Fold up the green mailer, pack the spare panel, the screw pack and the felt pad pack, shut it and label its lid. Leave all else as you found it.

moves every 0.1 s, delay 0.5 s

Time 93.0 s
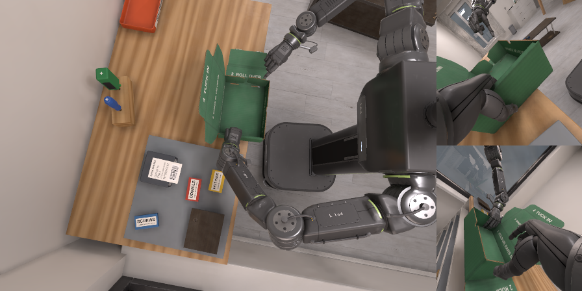C583 R557730353463585463440448439040t512503604i513575605m505536562r492534555l482533550e647672412 L524755290502600507473507404003t514468603i518452606m504454604r490455601l477455591e551670216

hold
hold
L502499498500502500500
L502499498500505500500
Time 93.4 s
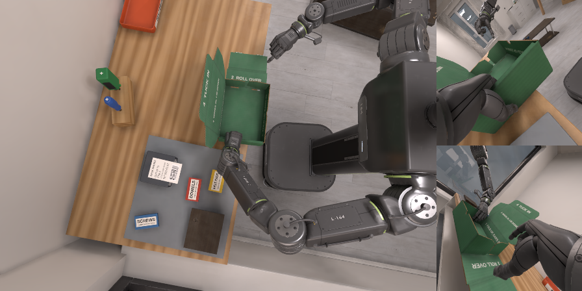C583 R561732366452579461439439450040t512503604i513575605m505536562r492534555l482533550e664687401 L525754287502600507473507404003t514468603i518452606m504454604r490455601l477455591e551670214

L502500497500506500500
L502500498500507500500
L502499498
Lt501466480i497527485m500508496
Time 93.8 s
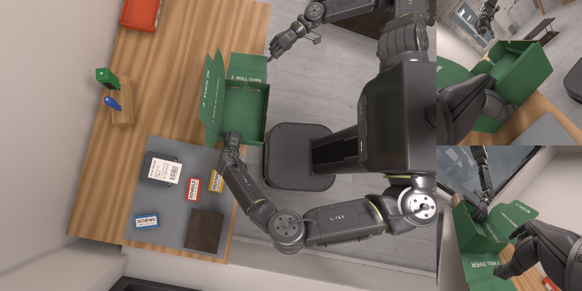C583 R561732366452579461439439450040t512503604i513575605m505536562r492534555l482533550e664687401 L524755287502600507473507404003t514469603i518453606m504454604r490455602l477455591e551670214

L501499499500501501500
hold
hold
hold
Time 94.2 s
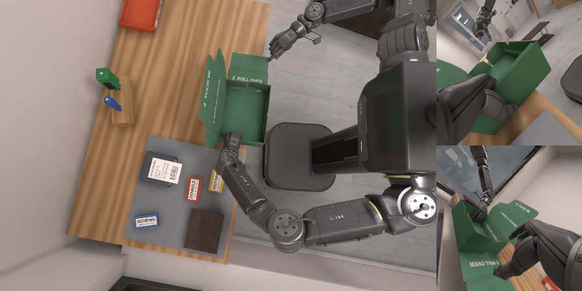C583 R561732366452579461439439450040t512503604i513575605m505536562r492534555l482533550e664687401 L525755287503600507467507406003t514469603i518452606m504454604r490456601l477455591e551671215

Rt500499500i500502501m500500503r500499501
Rt500495500i502507501m499503517r500497508l500500502
Rt500490500i504509500m498521536r499505529l501500520
Rt500488499i505511499m498541539r497536545l498517538
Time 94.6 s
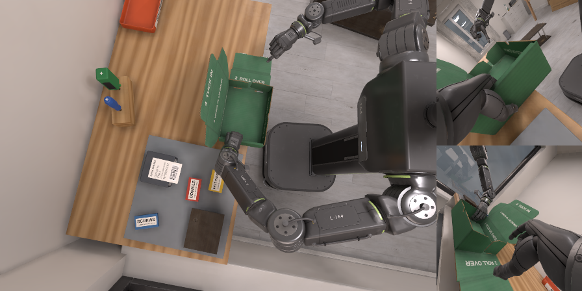C583 R561732366452579461439439450040t512503604i513575605m505536562r492534555l482533550e664687401 L525755286503600507465507407003t514469603i518452606m505454604r490456601l477455591e551671215

Rm499549526r498551539l493545536 Lt500466480
Rm500532509r499548519l493554517
Rm500519500r500525502l496538501
Rm500507499r500513498l500518494
R501501501500501500500t500501500i500495501m500499499r500503498l501497501 Lt500472486i498522489m500507497r500502500
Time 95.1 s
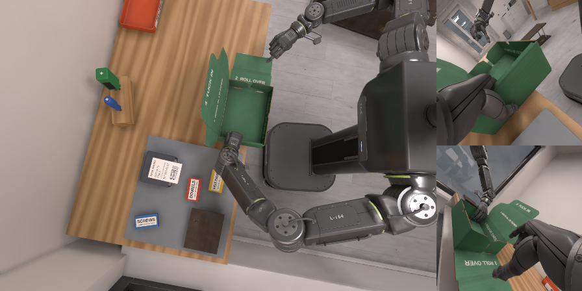C583 R561732366452579461439439450049t512498605i514582606m504539580r491531565l483532554e664687401 L525755286502600507465507407003t514469603i518453606m505454604r490456601l477455591e551671215

R507513514498502503500t500507501i500491501m500490500r500497499l501496502e509523482 Lt499488496i499509497m500503499r500501500
R514528530495503507500t500508501m500489500r500491499l500496502e515547462 Lt500501500i500499500m500499500r500499500
R520539540493503510500t500507501i500494500m500495500r500495500e511561450 Ll500498500
R522544542492503510500t500505500i500497500m500497500r500496500e498555456 Lt500501500i500498500m500498500r500498500l500497500
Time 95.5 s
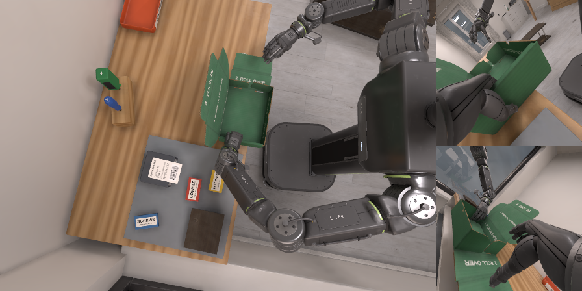C583 R561732366452579461439439450080t512490604i518589604m503584606r490581604l476577590e664687401 L525755286502600507465507407003t514469603i518453606m505454604r490456601l477455591e551671215

R522545542492503510500t500508501i500495501m500498500e486542469 Lt500501500i500498500m500498500r500497500l500496500
R521543541493503510500t500501500i500499500m500499500e478530482 L500498499t500504500i500494500m500495500r500493500l499494500
R515531530495503507500t500501500 L500484499502496499500t499511500i500488499m500489500r500489500l499488501
L501467499503491499500t499510500i500490498m499490500l499489501
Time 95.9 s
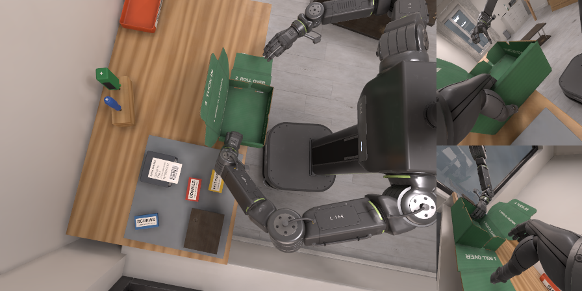C583 R563737371449576460440435453072t512496604i518581605m503580605r490582602l477579590e667694395 L525755287502600507465507407005t514470604i518452606m505453605r489455602l477455591e551671215

R504504504t500499500 L502455501505486499500t499506500i500495499r500492500l500491501
L504452506505485499500l501495500
L507465519505486498500
L511481533504487499500
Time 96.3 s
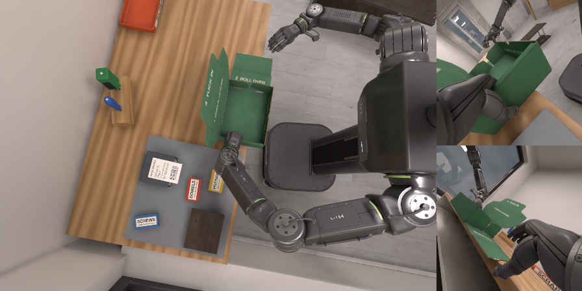C583 R570752386438565455448424462061t512503605i518576606m503577605r490579602l477579590e664711382 L525754286502600507465507407010t514472604i518448606m505450605r490452602l477451591e551671215

L513495543503489499500
L515502547502490500500
L516505548502491500500
L516505545502492500500
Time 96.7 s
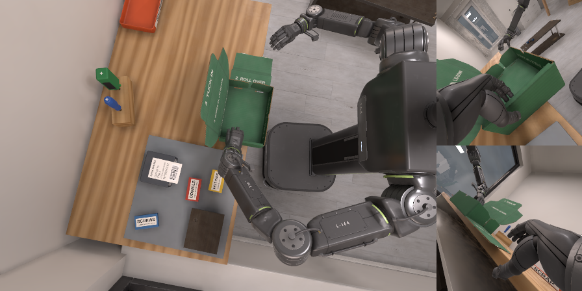C583 R572756390436562454450421465063t512501605i518577605m503577605r490579602l477579590e661713381 L525743287502599511476511404028t513481604i518439605m504441605r489442602l476440592e552661208

L511503532502494500500
hold
L502500504
hold
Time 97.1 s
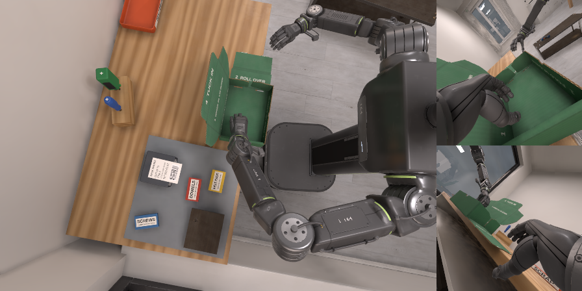C583 R572756390436562455449422465064t512501605i518577605m503578605r490579602l477579590e661713381 L529737301501599515493515401028t513481604i518440605m504440605r489440602l477438592e549656216

hold
R502499501 L502506499t499499500i500502500m500502500r500501500l500502500
R503499502500501500500 L502513500t499496500i500505500m500504500r500504500l500505500
L502518500m500504500
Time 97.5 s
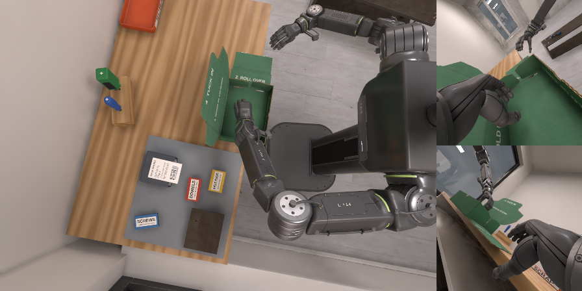C583 R572756390436562455449421465064t512501605i518577605m503578605r490579602l477579590e662713381 L533738314500599517501517401028t513481604i518440605m504440605r489440602l477438592e548655227

L502518500t500496500i500505500m500504500r500504500l500505500
L502518500500501501500t500497500i500505500m500504500r500504500l500505500
L502518500t500497500i500505500m500504500r500504500l500505500
L502518500t500497500i500505500m500504500r500504500l500505500
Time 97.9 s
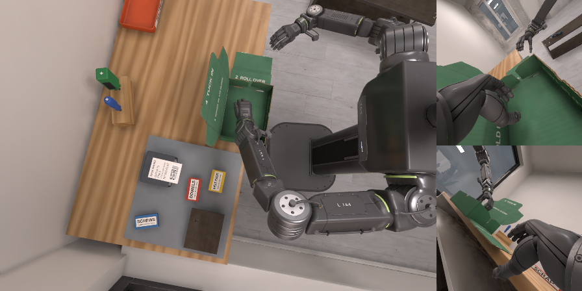C583 R572756390436562455449421464064t512501605i518577605m503578605r490579602l477579590e662713381 L533739314500599517501517401028t513481604i518440605m504441605r489440602l477438592e548655227

R501501499 L502518500t500497500i500505500m500504500r500504500l500505500
R500513497 L502519500t500496500i500505500m500504500r500504500l500505500
R500526494 L501518500t500496500i500505500m500505500r500504500l500505500
R499535492 L501516499t500496500i500506500m500505500r500504500l500505500
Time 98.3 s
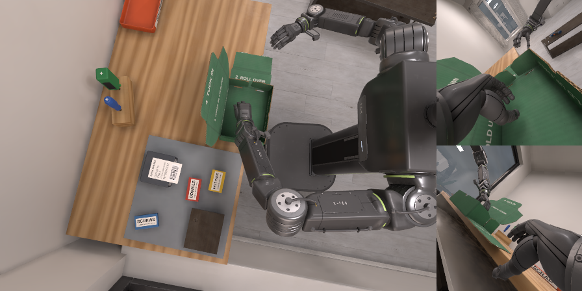C583 R572756391436562455449422465064t512501605i518577605m503578605r490579602l477579590e662713381 L533746315500599517501517401018t512477604i518446605m504446605r490445602l477445592e548661228

R499536489 L501513499t500496500m500505500r500504500
R497527481e489511490 L501512499t500497500m500505500r500504500
R496514474e501507490 L501514500t500497500r500504500
R495489479501498500500e515497497 L501515501t500498501
